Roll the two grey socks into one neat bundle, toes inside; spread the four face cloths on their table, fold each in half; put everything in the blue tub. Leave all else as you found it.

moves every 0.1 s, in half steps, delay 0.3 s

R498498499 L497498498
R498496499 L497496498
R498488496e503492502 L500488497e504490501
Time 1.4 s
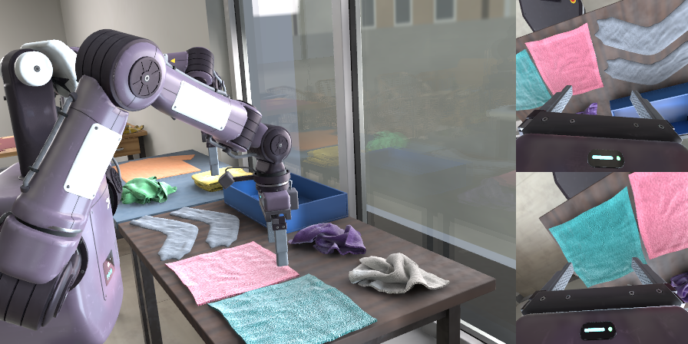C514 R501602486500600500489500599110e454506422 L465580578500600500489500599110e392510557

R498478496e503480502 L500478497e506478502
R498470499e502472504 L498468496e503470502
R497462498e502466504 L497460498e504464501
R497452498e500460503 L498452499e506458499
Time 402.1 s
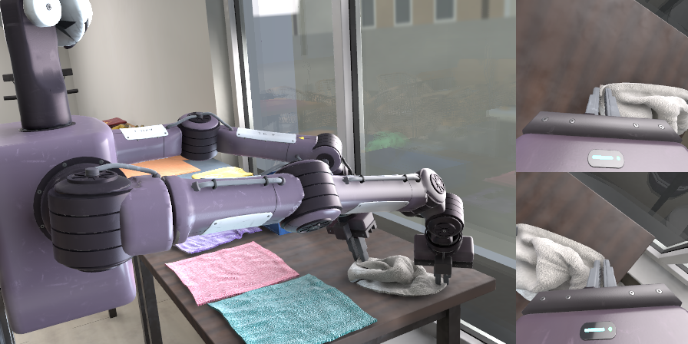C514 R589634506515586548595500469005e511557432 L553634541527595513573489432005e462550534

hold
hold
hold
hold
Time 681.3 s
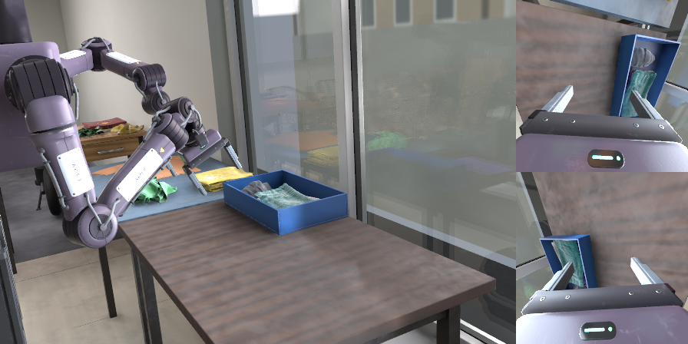C514 R468590583539590520420544460107e401589511 L441590638534592517583462541107e370502677

L492498494
hold
R500498497
hold
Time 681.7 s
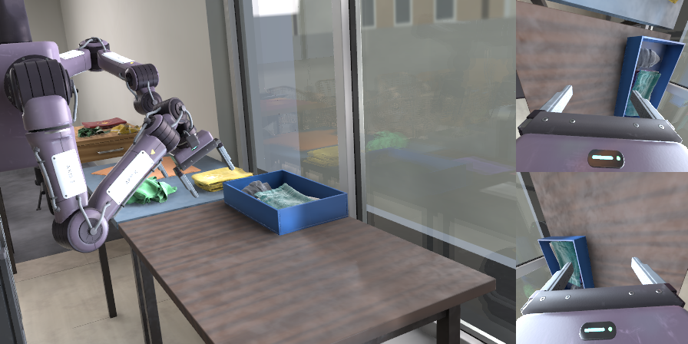C514 R464590579539590520420544460110e398589507 L436590636534593516583463542110e368502678

hold
hold
R500500497
L498500499
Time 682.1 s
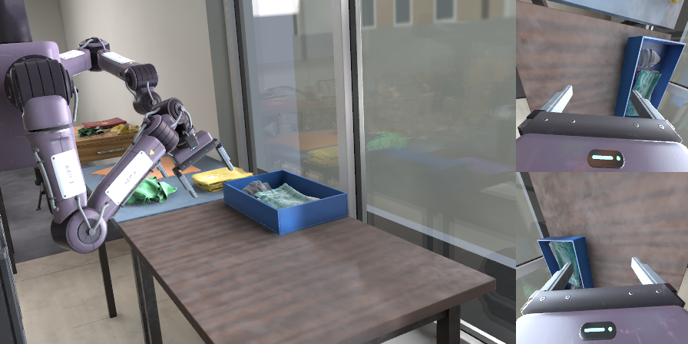C514 R464590579539590520420544460110e397589507 L435590636533593516583463542110e368502678

hold
hold
hold
R498500499
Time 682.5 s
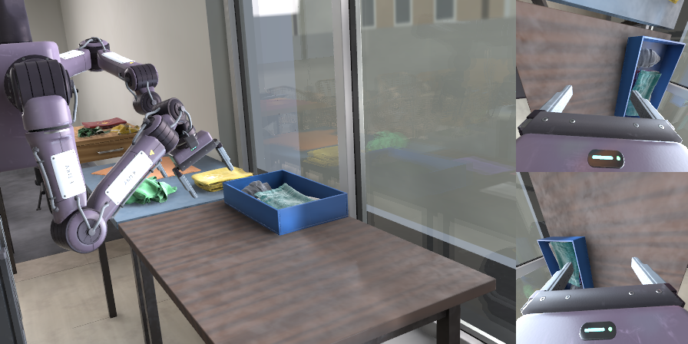C514 R464590579539590520420544460110e397589507 L435590636533593516583463542110e368502678

done
